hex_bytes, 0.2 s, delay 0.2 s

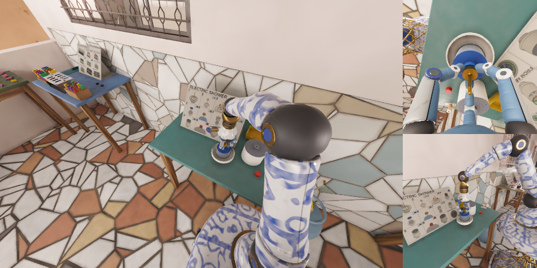R 124 580 435, 0 100 -1, 53 1 85, 23, tips 0 -20 146, 17 10 146, -17 9 146. Base. Camera 1528, 0 75 66, 100 0 0

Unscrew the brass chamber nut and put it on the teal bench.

8008008008037EB315F1F800800800800800800800800800800800800
